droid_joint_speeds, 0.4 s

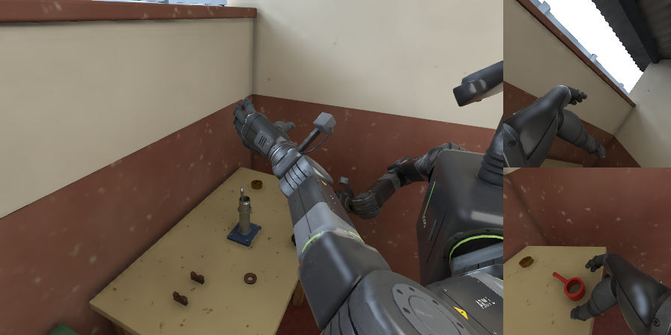R joints 21 58 -61 138 -12 -115 168, 353 -325 63, 74 -4 -67, -6 -100 0, 87, tips 15 -4 124, 24 97 125, 6 98 126, -10 40 66, -22 39 59. L joints 132 52 -116 126 -15 -33 -162, 466 32 519, 25 -97 -2, -90 -23 -38, 96, tips 15 12 123, 21 -106 124, 4 -106 125, -13 -107 122, -28 -104 102. Torso joints 292. Base. Camera 246 612 724, 35 -80 -49, -91 -41 2

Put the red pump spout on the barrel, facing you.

[-0.29, -0.12, 0.34, -0.02, -0.13, 0.02, -0.16, 0.10, 0.000, 0.000, 0.000, 0.000, 0.000, 0.000, 0.000, 0.000, 0.000, 0.000, 0.000, 0.000, 0.000, 0.000, 0.000, 0.00, 0.00, 0.00, 0.00, 0.00, 0.00, 0.00, 0.00, 0.000, 0.000, 0.000, 0.000, 0.000, 0.000, 0.000, 0.000, 0.000, 0.000, 0.000, 0.000, 0.000, 0.000, 0.000, -0.001, 0.000, 0.000, 0.000]
